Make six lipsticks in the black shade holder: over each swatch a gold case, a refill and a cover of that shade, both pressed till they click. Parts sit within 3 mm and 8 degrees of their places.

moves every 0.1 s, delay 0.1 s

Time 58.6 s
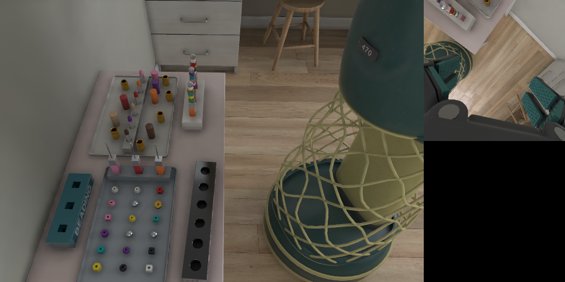C552 R496630499500600499466501594112e518499407

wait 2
R498501501
R495504501501499501500
R491507502501498502500e497497509
R488509503501498503500e496495514
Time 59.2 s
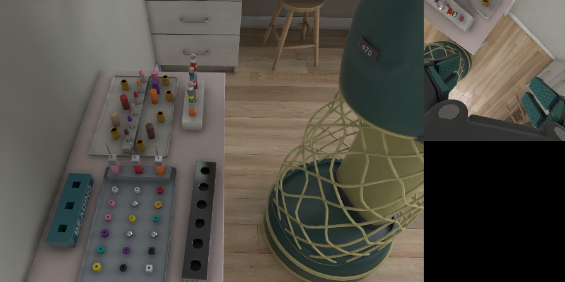C552 R494631500498600500465499594112e517499409

R485512504501497504500e494496516
R482514504502497504500e493496518
R478516503502496504500e492496521
R476518503502496505500e490496524
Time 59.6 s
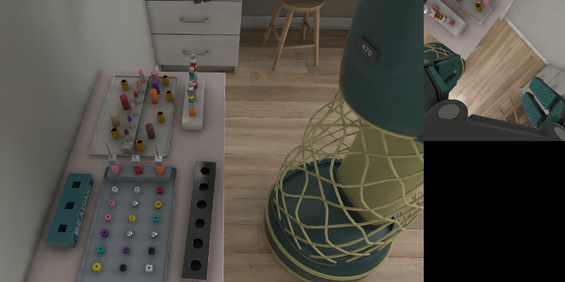C552 R485638502493600502461495592112e513498417

R474519503503497506500e490495527
R472520501503497506500e491494530
R471522499503497506500e491495533
R470522498503497506500e491496535
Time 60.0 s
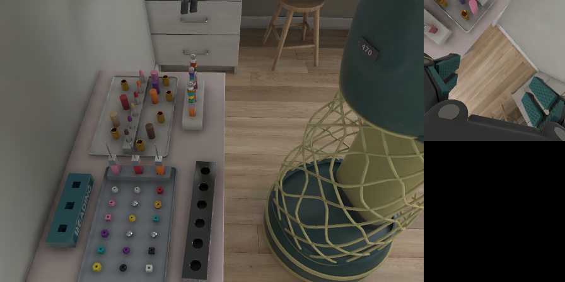C552 R473647502485599506457488589112e509496429

R470521497503498506500e491496538
R470520495503499506500e492496540
R471520493503500506500e492497542
R473519490503500505500e493499544
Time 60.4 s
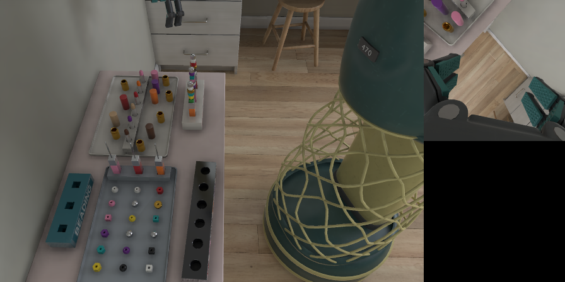C552 R460656500477597510457481588112e504496445

R474517488503501503500e494500545
R476515487502502502500e494501543
R478512485501502501500e495503542
R481510483500503500500e496505539
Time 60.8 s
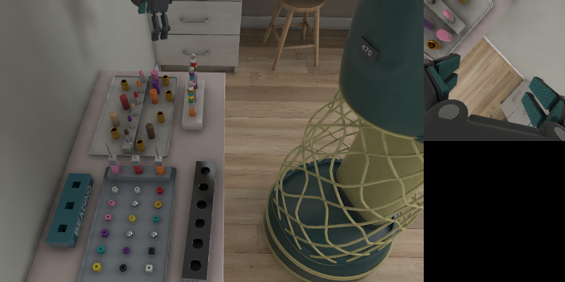C552 R450663495474596514459476588112e502496466

R483507481500503499500e497506537
R485504479500503497500e498506536
R488502479499503496500e499507536
R491500479497503496500e500508537
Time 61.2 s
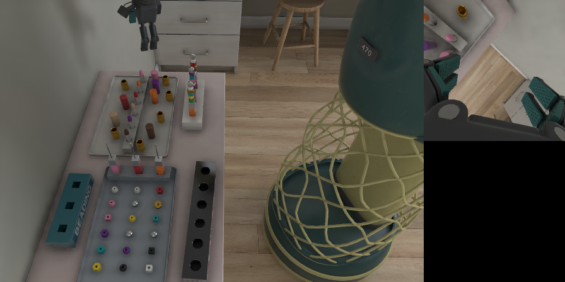C552 R443665486479597515463478590112e501499482

R493497478496503495500e501508537
R495495478496503494500e501509535
R496494479496502494500e501509533
R497492480496501494500
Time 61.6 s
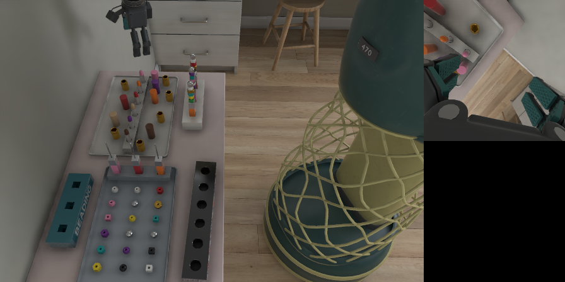C552 R440664477488599511465486593112e501503496

R498491482495501494500
R499491483495501495500
R499491486496501496500
R500491487496500496500
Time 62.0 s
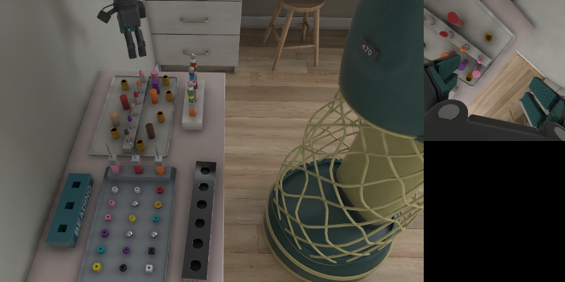C552 R439660470495600504466494594112e502506505

R500492489496500496500
R500494493497500497500
R500496495
R501497497499500499500
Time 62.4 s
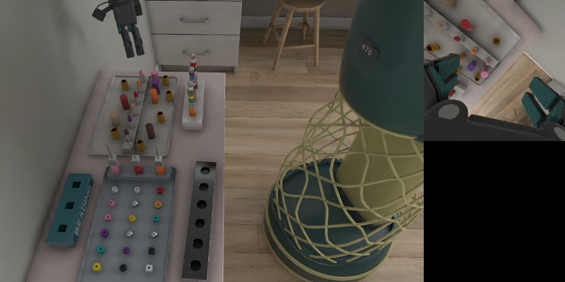C552 R439657467500600500465500594112e503508510

R501498498
hold
hold
R497504498500500500460
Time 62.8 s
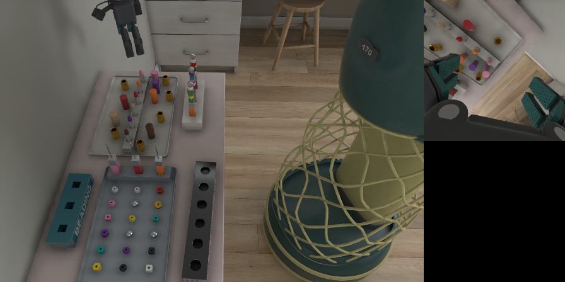C552 R439657466500600500465500594112e503508511

R493509496500500500460
R486516493500500500460
R481523491500500500460e480521489
R481526490500500500460e479523488
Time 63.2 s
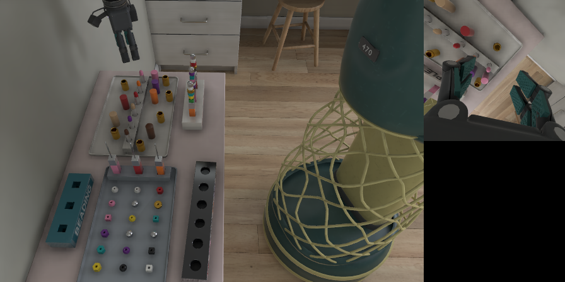C552 R434663464501600500465500594061e497514507

R484525491500500501473e481522488
R488524494e484519490
R493523496e486517491
R497518498e490513494
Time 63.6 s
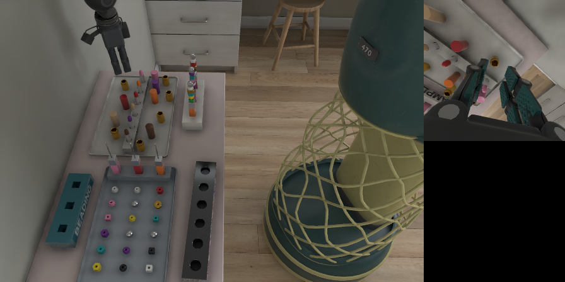C552 R428674461500600500465500594033e489523503

R498511499
R500505500
hold
hold
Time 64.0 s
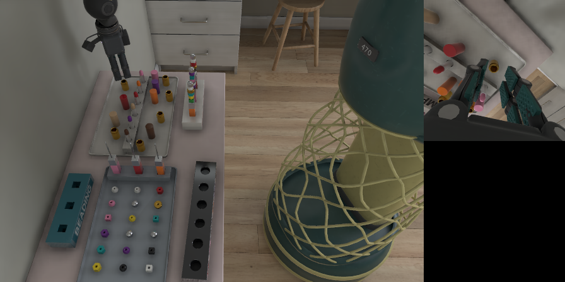C552 R428678461500600500465500594034e488525502

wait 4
R501499499
hold
R500499499
hold
hold
R500506499
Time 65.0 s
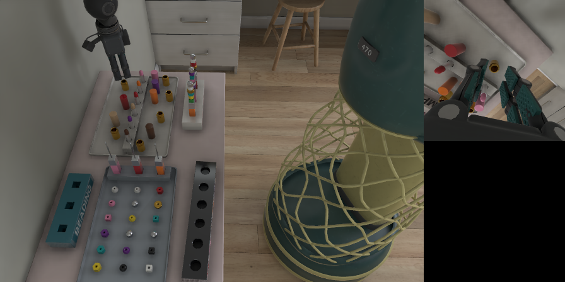C552 R428678461500600500465500594034e488525502

R500514499
R500520500
R500522500
R500518500
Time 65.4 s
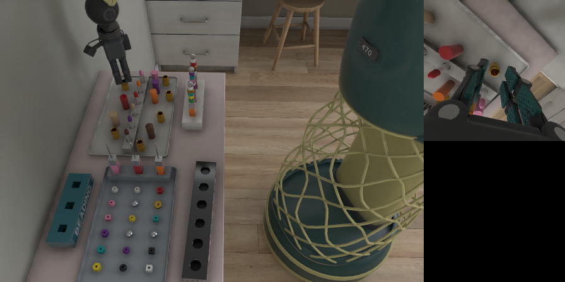C552 R427684460500600500465500594034e484530499

R501513500
R501507500
R501503499
R500501499
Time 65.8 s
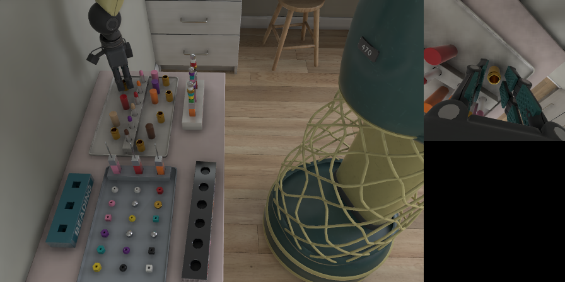C552 R427689461500600500465500594034e483532498

hold
hold
R500499500500500500467
hold
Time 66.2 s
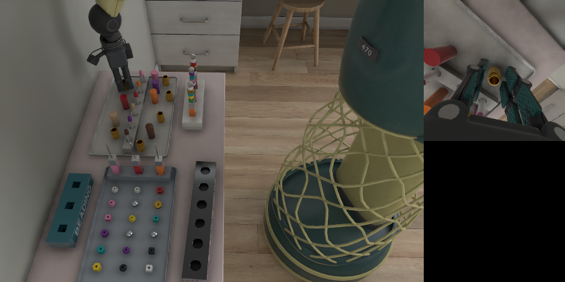C552 R427690460500600500465500594033e483533498

hold
hold
R501498499
R501492499
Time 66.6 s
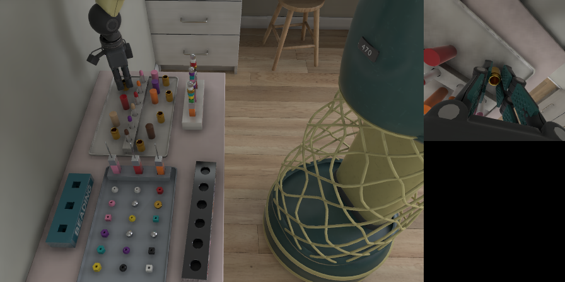C552 R427689460500600500465500594019e483532498

R501483499e507490506
R503469497e512481508
R506459492500499500500e516473506
R514460481e516470497
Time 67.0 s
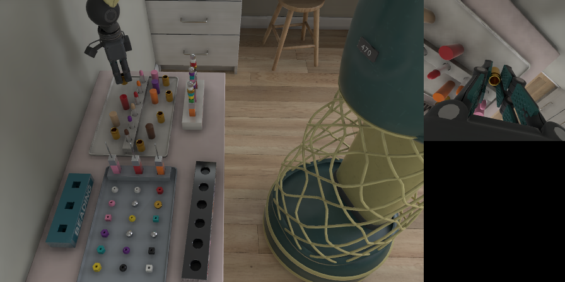C552 R429677459499600499465500594019e488524501

R522469471501499499500e512473485
R528481464501499499500e508476475
R531490459e505480469
R533495457500499500500e503484464
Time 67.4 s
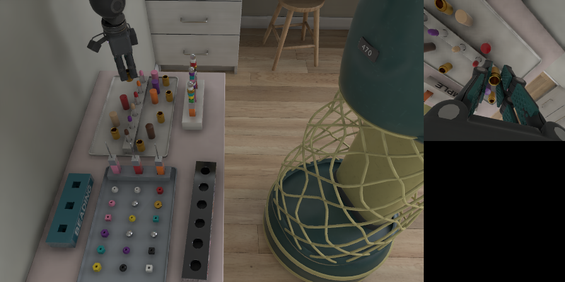C552 R440668444500600500464500593019e492513490

R533498457500498500500
R533499457
R533499457499499499500
R534499457
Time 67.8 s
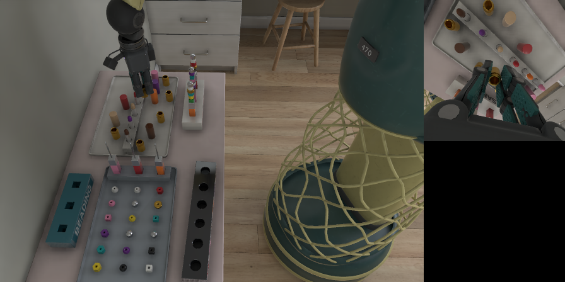C552 R455668426500600500462500592019e493507472

R533499457500499500500e506491459
R533499457500499500500e507492458
R534500457e509493457
R533500457499499500500
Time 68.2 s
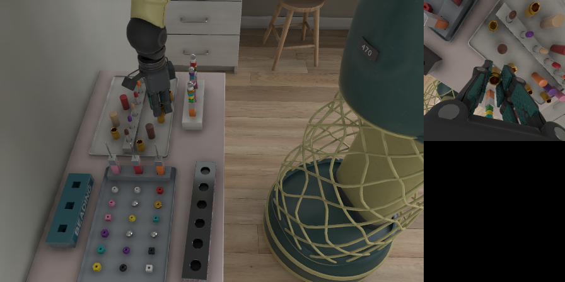C552 R469668407500600501461499592019e497503452

R533499458499498500500
R533499457
R533500457500499499500
R533504458500499499500e513502460
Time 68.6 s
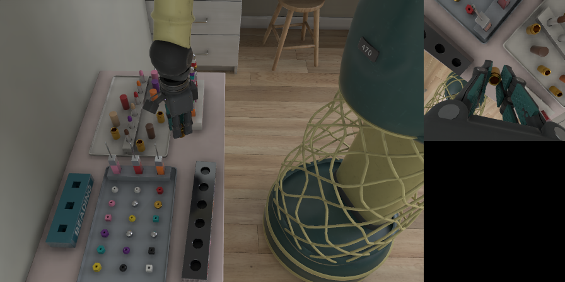C552 R484668388500600500459499591019e504501431

R531510460e512506459
R525519468499499500500e508512459
R518524477
R510522488499499500500
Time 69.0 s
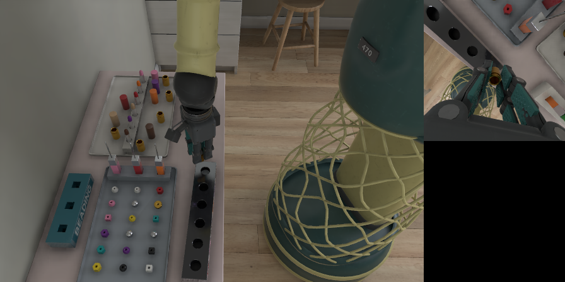C552 R495675374500600500458500591019e508505413

R503515496
R500507500
R500502501
hold
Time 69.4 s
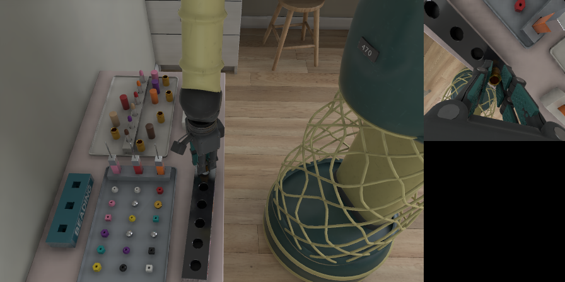C552 R496680373500600500457500590019e507508409

hold
R501501501
R501503502
R501505501
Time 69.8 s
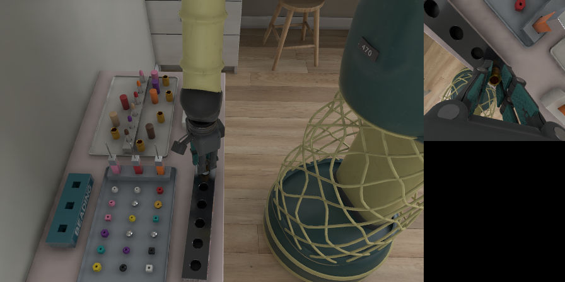C552 R496680374500600500457500590019e508509409

R501507500
R500507500
R500507500
R500507500
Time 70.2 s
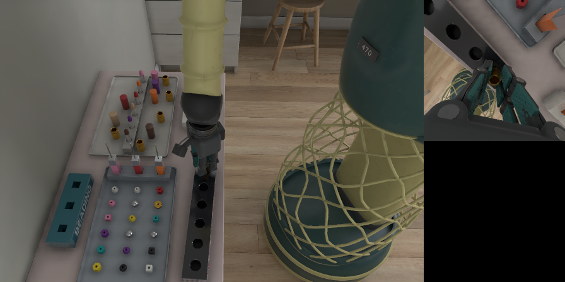C552 R496683374500600500457500590019e507511407

R500508500
R500507500
R500505499
hold
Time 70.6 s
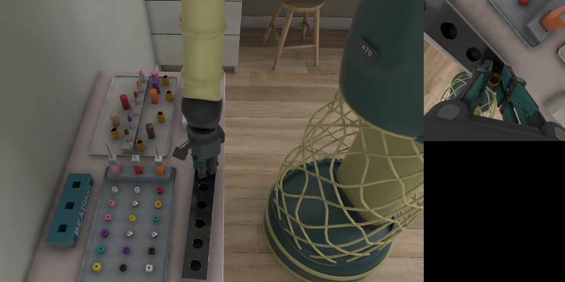C552 R496686374500600500457500590019e507513404

hold
R500500500
R500500500500500500515
hold
hold
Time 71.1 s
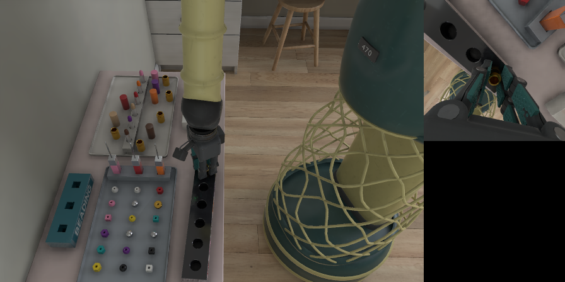C552 R496686374500600500457500590034e506513404

hold
R501498500
R500492500
R500485500
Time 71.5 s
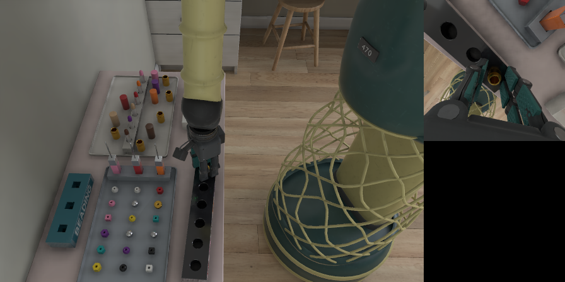C552 R496685374500600500457500590034e507512405

R500472500
R500460500e506471532
R500452500500498500500e506468541
R499450502500496500500
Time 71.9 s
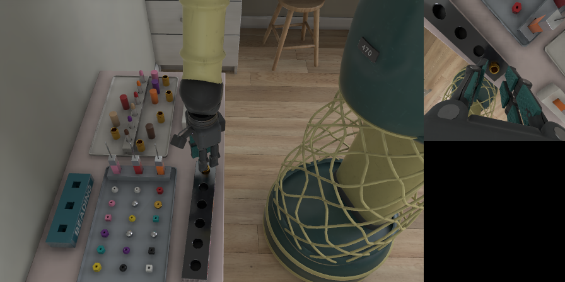C552 R496669374500600500456500590034e510501417

R494450507500493499500
R490453513500490499500
R484460522500489499500
R479468530501488500500e494491561
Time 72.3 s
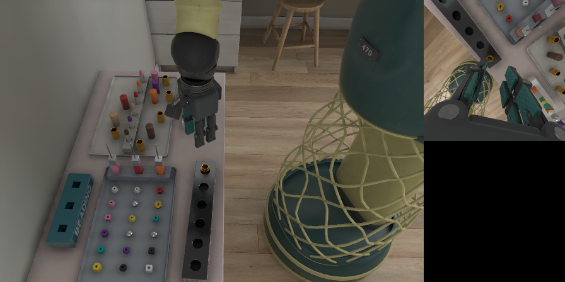C552 R492649379500600499445500583034e512490441

R475478536501488500500e491498560
R472486540500489499500
R471493541500489499500
R471498542500489500500
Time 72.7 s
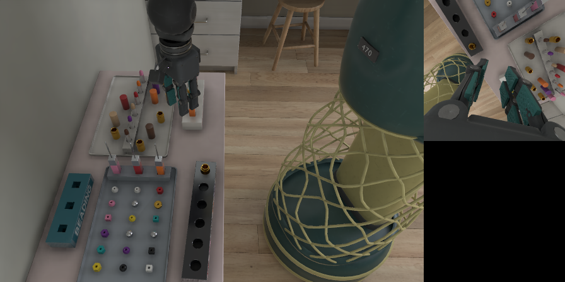C552 R480641396500600499431501572034e508491467

R473505541501489500500e490512542
R474511539501489500500e488516537
R476519535501489500500e487519529
R478526531500490501500e485521522
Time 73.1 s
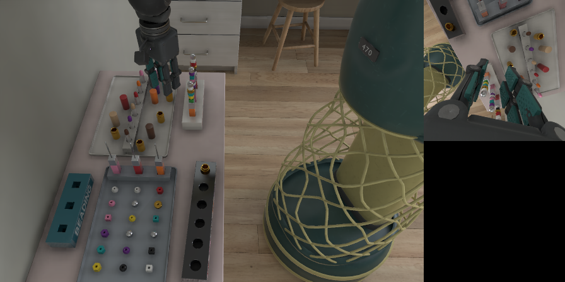C552 R469646413501600500420501560034e503498484

R482533526500490501500e482523513
R486539521501489500500e480525504
R490545516501489500500e478527496
R492546510500489501500e478527491
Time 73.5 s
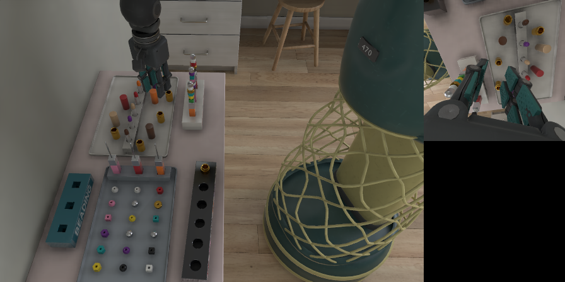C552 R462662423501600500411501546034e494510488

R496542506500490501500e480525487
R499536503500492501500e483521486
R500525501500495501500
R500515500500497501500
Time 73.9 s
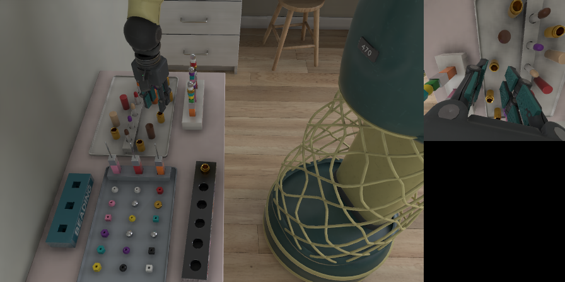C552 R461678425500600500406500535034e486519483

R500506500
R501501500500499500500
hold
hold
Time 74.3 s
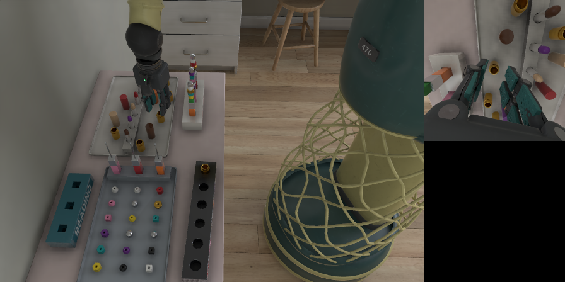C552 R461680425500600500406500533034e486520482

R501506499
R501512499
R501517499
R500517500
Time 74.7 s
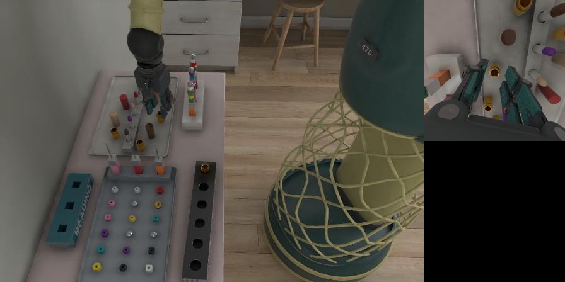C552 R461684424500600500406500533034e484523479

R500515500
R500511500e496507495
R501506500e497505498
R501503500e499502499
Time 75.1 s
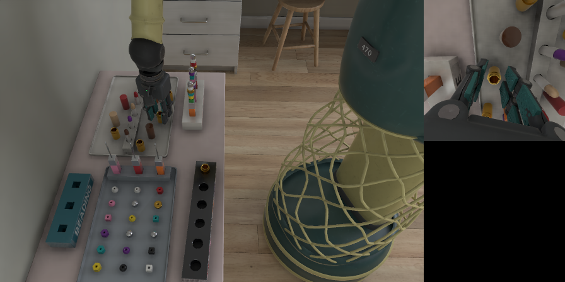C552 R461690425500600500406500533034e482526476

Re500500499
hold
R500499499500500500466
hold
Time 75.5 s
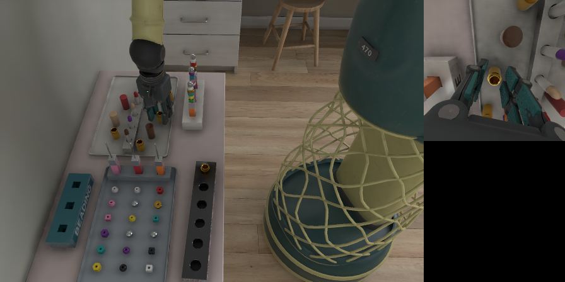C552 R461690424500600500406500533031e481526476

hold
hold
R500498500
R500493500
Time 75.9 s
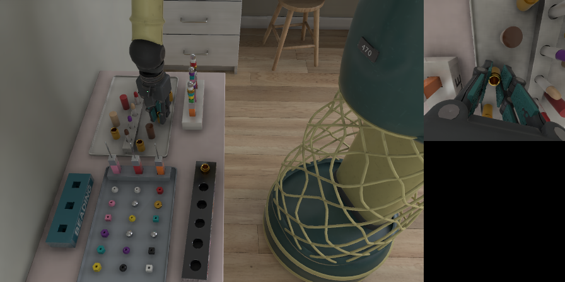C552 R461690424500600500406500533019e482526476

R500485500
R501472499
R501462498e515478522
R503461494e515479519
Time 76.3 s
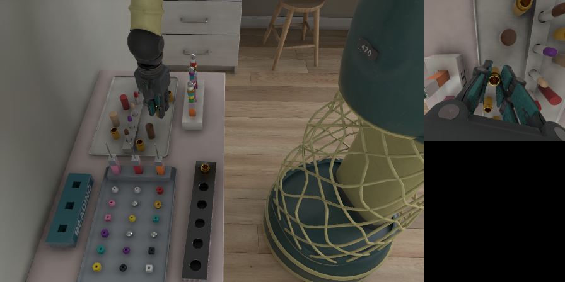C552 R461679424500600500406500533019e486519482

R507468488e513482507
R513479474e508486487
R519488462e503489470
R524495456e501492459
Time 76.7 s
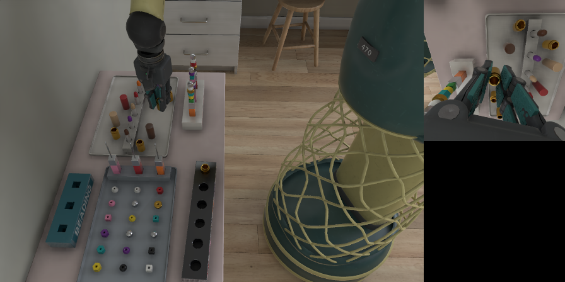C552 R466668414500600500406500533019e490512477

R525499455e501495457
R524500455e502497457
R523500455e503498458
R524500455e504499459
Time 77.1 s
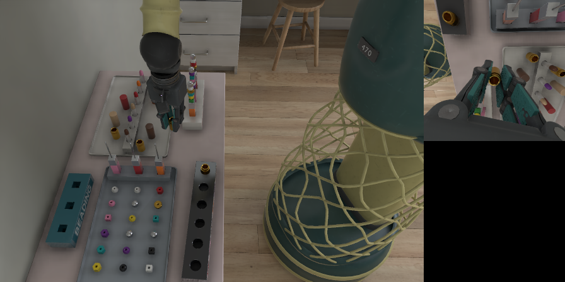C552 R477668395500600501406500533019e491510457

R524500455e505499459
R524500455e506500459
R524502456e507502460
R523507459e506506459
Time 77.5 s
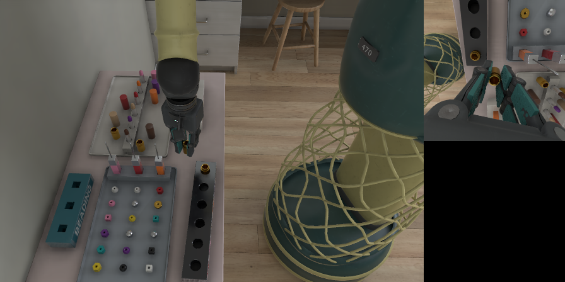C552 R488669375500600501406500533019e494510438

R521512462e505509460
R516519471e503513464
R511524482e501516470
R505520491e500512480
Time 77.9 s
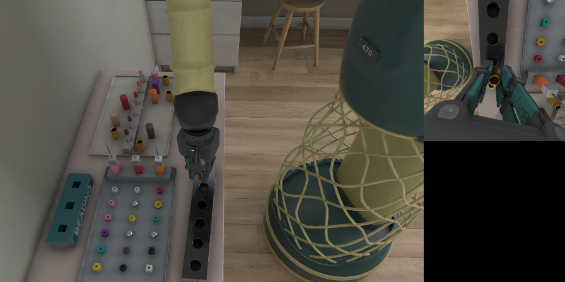C552 R495677362500600501406500533019e495516422

R502513497e500508488
R500506500e500503495
R500501500e500501499
hold
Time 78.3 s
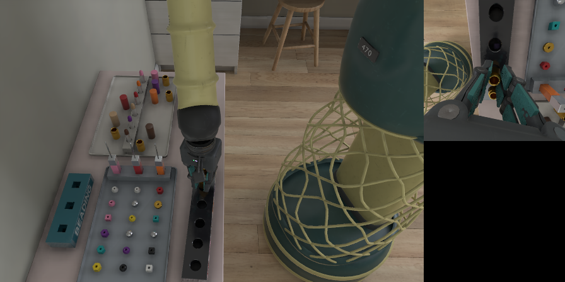C552 R495680361500600500406500533019e495518419

hold
R500503500
R500505500
R500507499
R500507499
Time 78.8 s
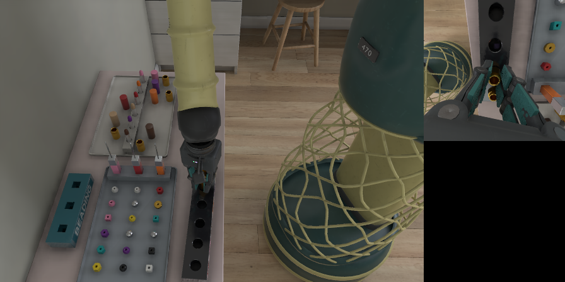C552 R495682361501600500406501533019e495519418

R501507500500500501500e499504495
R500507500e499504495
R500507500e500504495
R500505500e500503497
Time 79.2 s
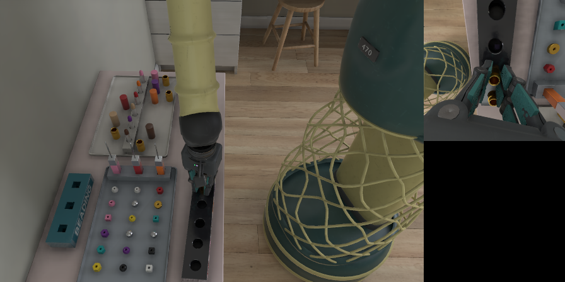C552 R495686361500600500406500533019e494521416

Re500501498
hold
hold
hold
R500500500500500500515
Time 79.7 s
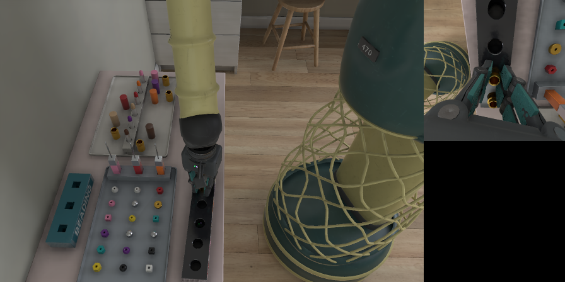C552 R495686361500600500406500533019e494522415

hold
hold
hold
R500496500
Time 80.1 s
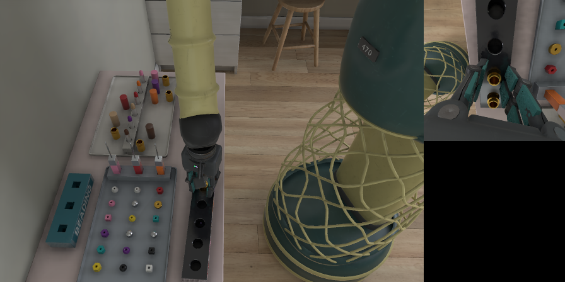C552 R495686361500600500406500533034e494522415

R500488500
R500475501500499500500
R499461504500497500500
R497454510500495499500
